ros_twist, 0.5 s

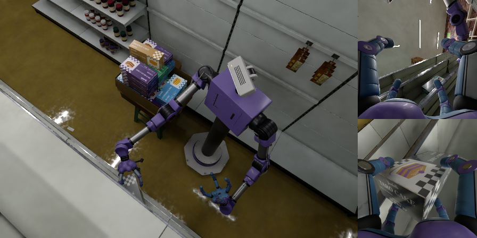R 847 -87 904, 34 75 -57, 78 11 61, 152, tips 0 -86 179, 86 0 179, 0 86 179, -86 0 179. L 430 292 1024, 2 -68 73, -55 -62 -56, 153, tips 0 86 179, 86 0 179, 0 -86 179, -86 0 179. Camera 803 264 2510, -31 -29 -91, -76 65 5

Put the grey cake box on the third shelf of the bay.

right_twist: {linear: {x: -0.027, y: -0.049, z: 0.023}, angular: {x: -0.12, y: 0.02, z: -0.18}}
right_gripper: {position: 0.152}
right_thumb: {thumb_x: 0.000, thumb_y: 0.000, thumb_z: 0.000}
right_index: {index_x: 0.000, index_y: 0.000, index_z: 0.000}
right_middle: {middle_x: 0.000, middle_y: 0.000, middle_z: 0.000}
right_ring: {ring_x: 0.000, ring_y: 0.000, ring_z: 0.000}
left_twist: {linear: {x: 0.000, y: 0.000, z: 0.000}, angular: {x: 0.00, y: 0.00, z: 0.00}}
left_gripper: {position: 0.152}
left_thumb: {thumb_x: 0.000, thumb_y: 0.000, thumb_z: 0.000}
left_index: {index_x: 0.000, index_y: 0.000, index_z: 0.000}
left_middle: {middle_x: 0.000, middle_y: 0.000, middle_z: 0.000}
left_ring: {ring_x: 0.000, ring_y: 0.000, ring_z: 0.000}
